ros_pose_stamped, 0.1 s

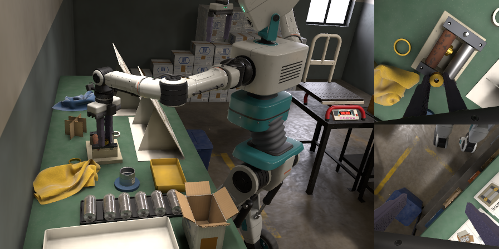R 420 -133 397, 0 0 -100, 0 100 0, 128. L 332 601 90, -1 0 -100, 21 -98 0, 28. Base. Camera -694 1315 769, 59 -68 -43, -72 -68 9
right_pose: {position: {x: 0.4198, y: -0.1331, z: 0.3968}, orientation: {x: 0.001, y: 1.000, z: 0.000, w: 0.000}}
right_gripper: {position: 0.1280}
left_pose: {position: {x: 0.3318, y: 0.6010, z: 0.0897}, orientation: {x: 0.995, y: 0.104, z: -0.006, w: 0.000}}
left_gripper: {position: 0.0281}
base: {forward: 0.0000, left: 0.0000, turn_left: 0.000}

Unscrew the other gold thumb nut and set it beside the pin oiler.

right_pose: {position: {x: 0.4204, y: -0.1328, z: 0.3967}, orientation: {x: 0.001, y: 1.000, z: 0.000, w: 0.000}}
left_pose: {position: {x: 0.3348, y: 0.6025, z: 0.0894}, orientation: {x: 0.936, y: 0.352, z: -0.001, w: 0.000}}
left_gripper: {position: 0.0000}
base: {forward: -0.0001, left: 0.0001, turn_left: 0.000}
